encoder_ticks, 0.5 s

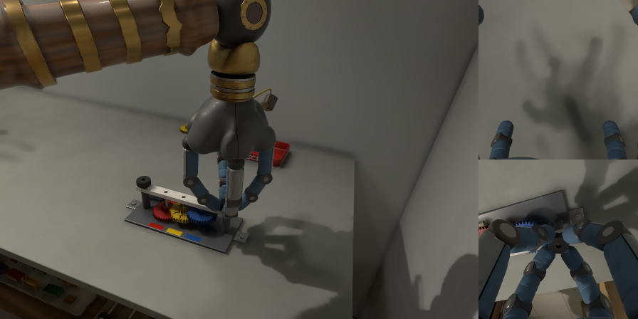R joints 61 19 -21 81 7 -99 111, 501 -665 74, 0 0 -100, -87 -49 0, 18, tips 0 -19 179, 19 1 179, -1 19 179, -19 0 178. L joints 79 12 -85 98 59 -98 30, 515 75 134, -13 -71 -69, -94 -12 31, 195, tips 0 110 179, 110 0 179, 0 -110 179, -110 0 179. Torso joints 524. Base. Camera 142 -796 374, 82 26 -50, 34 -94 6
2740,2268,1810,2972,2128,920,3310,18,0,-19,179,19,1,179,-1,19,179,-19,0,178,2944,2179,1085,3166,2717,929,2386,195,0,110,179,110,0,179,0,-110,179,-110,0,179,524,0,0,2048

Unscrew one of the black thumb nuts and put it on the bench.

2829,2279,1691,2979,2171,923,2690,1,0,2,166,-10,-1,160,0,-9,160,8,0,161,2953,2176,1081,3169,2714,925,2383,195,0,110,179,110,0,179,0,-110,179,-110,0,179,525,0,0,2049
